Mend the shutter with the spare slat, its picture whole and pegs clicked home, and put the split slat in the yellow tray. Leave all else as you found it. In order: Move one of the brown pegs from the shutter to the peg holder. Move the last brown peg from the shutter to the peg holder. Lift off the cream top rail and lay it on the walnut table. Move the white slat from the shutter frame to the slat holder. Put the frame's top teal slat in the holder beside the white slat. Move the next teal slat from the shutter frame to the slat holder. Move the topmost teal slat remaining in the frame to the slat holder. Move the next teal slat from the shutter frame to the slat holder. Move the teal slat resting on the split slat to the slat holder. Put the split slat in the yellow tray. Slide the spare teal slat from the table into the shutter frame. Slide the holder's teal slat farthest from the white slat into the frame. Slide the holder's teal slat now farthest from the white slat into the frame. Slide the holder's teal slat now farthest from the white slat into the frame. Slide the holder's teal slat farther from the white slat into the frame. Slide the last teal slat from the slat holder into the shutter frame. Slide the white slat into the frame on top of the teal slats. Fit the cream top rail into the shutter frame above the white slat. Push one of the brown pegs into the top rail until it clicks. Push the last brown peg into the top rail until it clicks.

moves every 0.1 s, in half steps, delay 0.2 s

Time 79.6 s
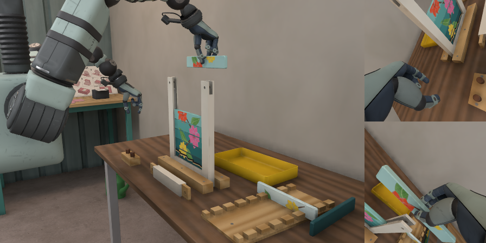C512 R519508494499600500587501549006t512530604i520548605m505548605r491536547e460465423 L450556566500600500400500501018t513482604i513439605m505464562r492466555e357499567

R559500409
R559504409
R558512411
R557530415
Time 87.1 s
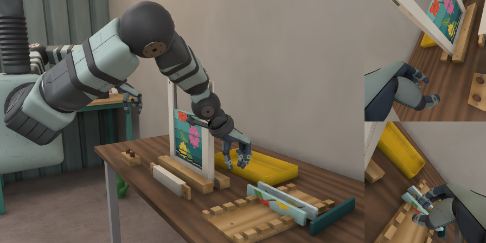C512 R531575454501600501588499547021t512523605i520556606m505556606r491534555e485491387 L450557566500600500400500501018t513482604i513439605m505464562r492466555e357500567

R413450545499498502500
R420446555
R430446562500498500500
R440444572
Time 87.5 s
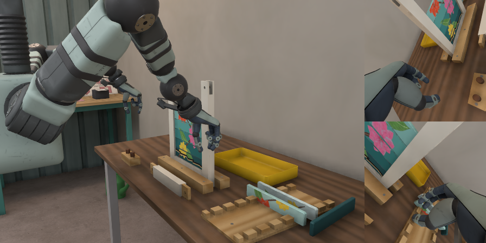C512 R512564463501600500587499549021t512523605i520556606m505556606r491534555e479481392 L450556566500600500400500501018t513482604i513439605m505464562r492466555e357500567

R448444578
R454444583
R460446585
R477452589
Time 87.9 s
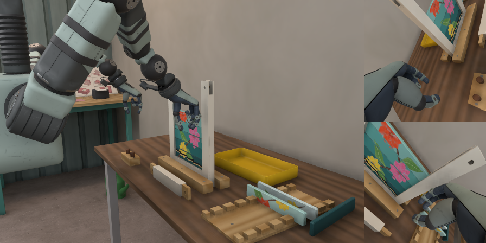C512 R500553479501600500587499549021t512523605i520556606m505556606r491534555e470471406 L450556566500600500400500501018t513482604i513439605m505464562r492466555e357500567

R496462596
R520478599
R536492596
R539516578
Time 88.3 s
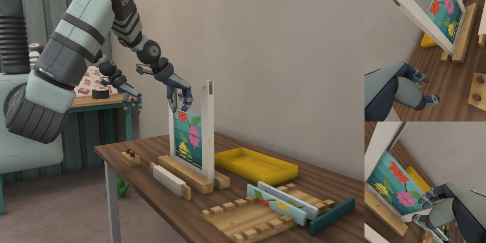C512 R496544500501600499587500549021t512523605i520556606m505556606r491534555e463468422 L449556566500600500400500501018t513482604i513439605m505464562r492466555e357500567

R532538558
R518546530e523538539
R505542506e521526518
R501526496
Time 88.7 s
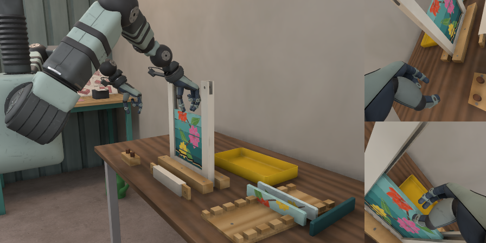C512 R503549516500600499587500549021t512523605i520556606m505556606r491534555e464475439 L450557567500600500400500501018t513482604i513439605m505464562r492466555e357500567

hold
hold
hold
hold
hold
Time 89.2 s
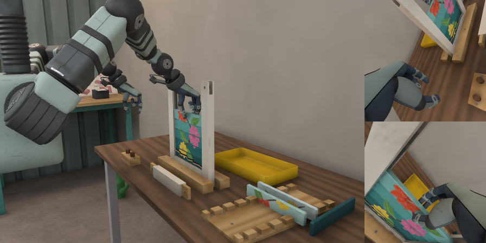C512 R504554516501600500587500549021t512523605i520556606m505556606r491534555e467478441 L450556566500600500400500501018t513482604i513439605m505464562r492466555e357500567

hold
R499500494
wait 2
R500498497
hold
Rt500504500i500495500m500496500
R500502497t500506500i500493500m500494500
hold
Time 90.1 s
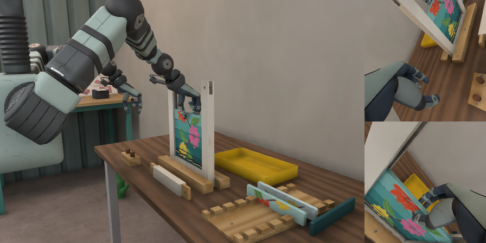C512 R504554516501600500587500549021t512523605i520556606m505556606r491534555e467478441 L450556566500600500400500501018t513482604i513439605m505464562r492466555e357500567

R498504496t500506500i500493500m500494500
Rt500505500i500493500m500494500
R500502497t500500499i500493500m500494500
R500502497t501504499i499496499m500499499
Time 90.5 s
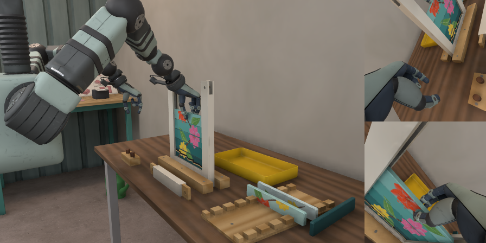C512 R504555516501600500587500549009t512528605i520550606m505550606r491534555e467478441 L450556566500600500400500501018t513482604i513439605m505464562r492466555e357500567

Rt501509497i498496498m500498498r500500499
Rt501514496i498495497m500497497r500500497
Rt502515495i498493497m500495498
hold
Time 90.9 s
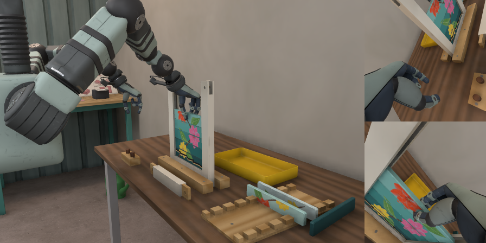C512 R504555516501600500587500549007t512528605i520547606m505548605r491534555e467478441 L450556566500600500400500501018t513482604i513439605m505464562r492466555e357500567

R500498497t502513496r500500498
R500496497r500500498
hold
R500482497m499495497r500500498
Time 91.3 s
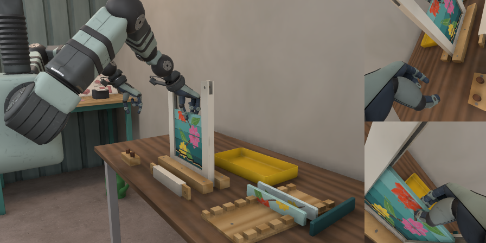C512 R504555515501600500587500549006t512530604i520548606m506548606r491534552e467478441 L450556566500600500400500501018t513482604i513439605m505464562r492466555e357500567

R500460497
R498432496r500501498
R498408496
R497392498
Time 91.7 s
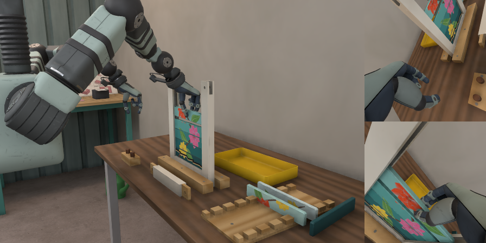C512 R504551516501600500587500549006t512530605i520548606m505548605r491534550e466477440 L450557566500600500400500501018t513482604i513439605m505464562r492466555e357500567

R497388498t501512496r500501499
R498386496
R499386494
R509402477
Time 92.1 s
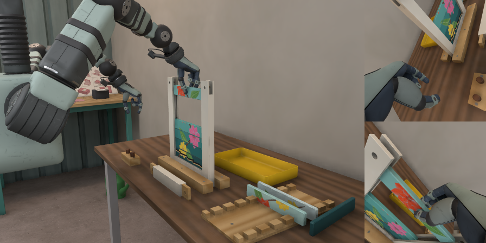C512 R504530515501600500587499549006t512530605i520548606m505548605r491535548e459471438 L450556566500600500400500501018t513482604i513439605m505464562r492466555e357500567

R529430447
R545462419
R554486403500500503500
R556498400
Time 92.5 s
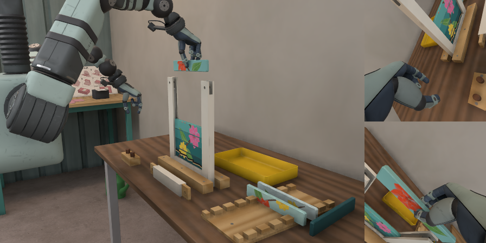C512 R506510511501600500587499549006t512530605i520548606m505548605r491536548e453467436 L449557567500600500400500501018t513482604i513439605m505464562r492466555e357500567

R556500400
R554500403e529504430
R555500401
R556502400
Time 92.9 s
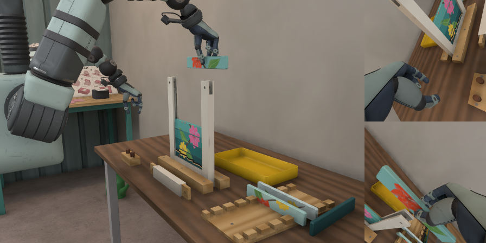C512 R518508491500600500587500550006t512530605i520548606m505548605r491536548e458464419 L450556566500600500400500501018t513482604i513439605m505464562r492466555e357500567

R556502400
R554510403
R551524406
R547546415
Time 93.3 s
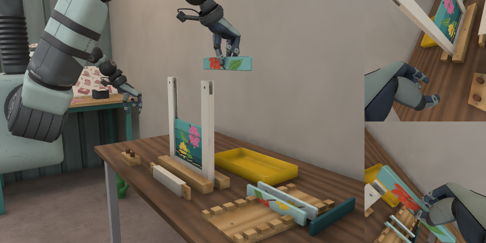C512 R531508470500600500587500550006t512530605i520547606m505548605r491536548e463466405 L450556566500600500400500501018t513482604i513439605m505464562r492466555e357500567

R542568429
R533588445
R524598461
R514604473e536542467
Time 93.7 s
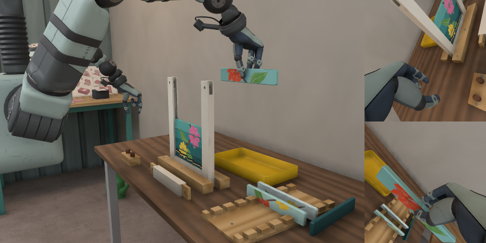C512 R541518452500600500587500550006t512530605i520547606m505548605r491536548e468471393 L450556566500600500400500501018t513482604i513439605m505464562r492466555e357500567

R511608481e537546473
R511608481e537544480
R511610481e535544486
R510608483500500500500e534546490
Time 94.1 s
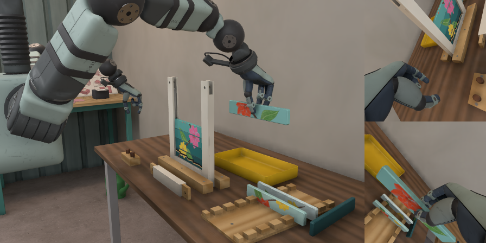C512 R546540446500600500587500549005t512530605i520547606m505548605r491536548e475479385 L450556566500600500400500501018t513482604i513439605m505464562r492466555e357500567

R510610483
R508606486
R505604489
R504590495
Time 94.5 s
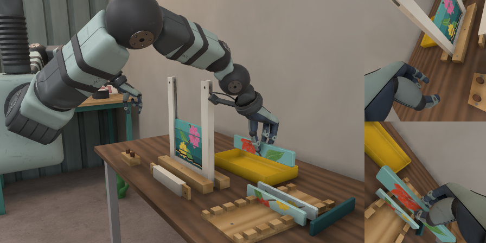C512 R548564442500600500587500549005t512530605i520547606m505548605r491536548e482489382 L450556566500600500400500501018t513482604i513439605m505464562r492466555e357500567

R501568498
R500540500
R498516499
hold
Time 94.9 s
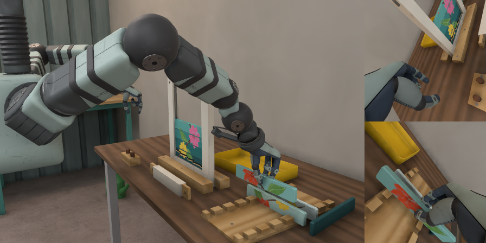C512 R550583441499600500587500549005t512530605i520547606m505548605r491536548e488497383 L450556566500600500400500501018t513482604i513439605m505464562r492466555e357500567

hold
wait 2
R499498502
hold
hold
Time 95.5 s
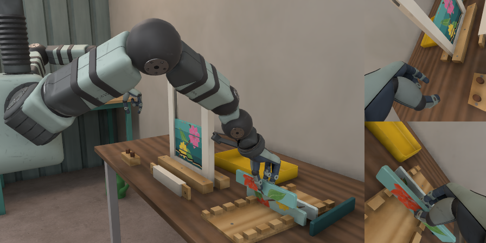C512 R549586441500600500587500549005t512530605i520547606m505548605r491536548e488499384 L450556566500600500400500501018t513482604i513439605m505464562r492466555e357500567

Rt502512496i499492497m500496499r500501499
hold
R498500499
R498518499
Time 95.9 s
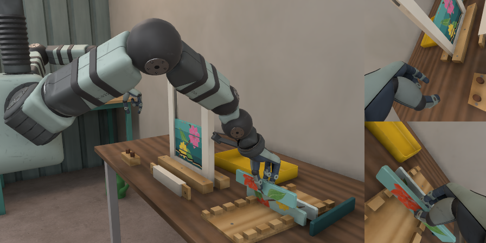C512 R550586441500600500587500549006t512530605i520547606m505548605r491536547e488499384 L450556566500600500400500501018t513482604i513439605m505464562r492466555e357500567

R498538499501502498500m500494497
R498546499504504498500
R498544496
R498538496
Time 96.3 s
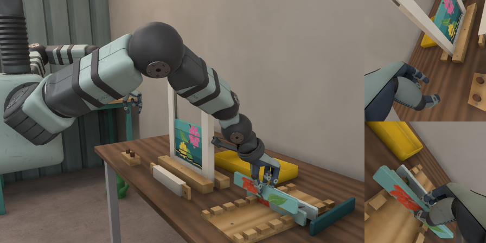C512 R549590441500600501587500549005t512530604i521547606m505549606r491536547e490501385 L450556566500600500400500501018t513482604i513439605m505464562r492466555e357500567

R498530499
R498518499
hold
hold
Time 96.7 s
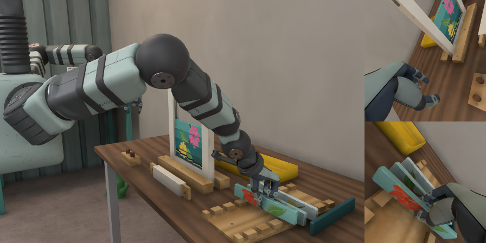C512 R550597441501600502588498548005t511529605i521546606m506548605r491536547e492505386 L450556566500600500400500501018t513482604i513439605m505464562r492466555e357500567

hold
R497494498t504513496i498494498m499496499e499502494
R497480498
R498470499
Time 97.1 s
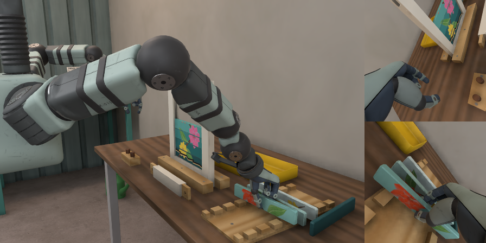C512 R550598441501600502588498548005t511529605i521546606m506548605r491536547e492505386 L450556566500600500400500501018t513482604i513439605m505464562r492466555e357500567

R498470499
R498480499
hold
R498498499
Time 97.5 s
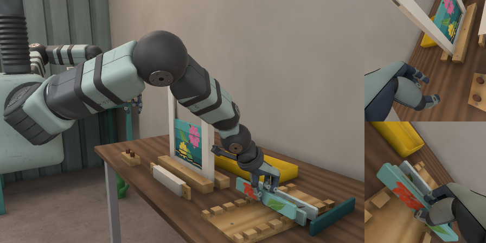C512 R549593441501600502588498548006t512530605i520547606m505548606r491536547e491503384 L450556566500600500400500501018t513482604i513439605m505464562r492466555e357500567

hold
R497500500
R497506500500504497500
R497516500499506494500
R498524499
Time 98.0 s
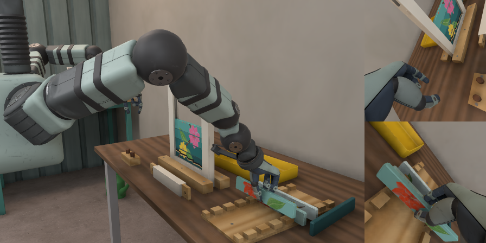C512 R549593441501600502588498548006t512530605i520547606m505548606r491536547e490503384 L450556566500600500400500501018t513482604i513439605m505464562r492466555e357500567

R498526499
R498524499
R498522499
R498512499
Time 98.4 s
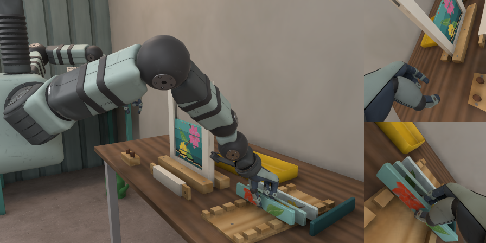C512 R549598441503600502589497545006t512530605i520547606m505548606r491536547e492505385 L450556566500600500400500501018t513482604i513439605m505464562r492466555e357500567

hold
hold
R498500499t502509497i499494498m500496498
Rt501503499i500498499m500499499
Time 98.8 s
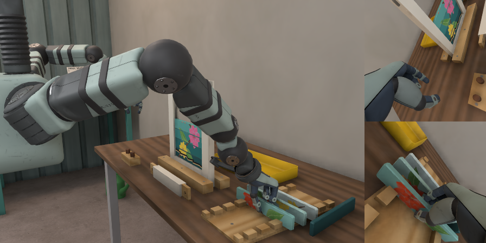C512 R549601441503600502589497545006t512530605i520547606m505548606r491536547e493507386 L450556566500600500400500501018t513482604i513439605m505464562r492466555e357500567

Rt500499500i500501500m500501500
R500496500
R498494499i499501500m500501500
R497490498t500499500i500501500m500501500
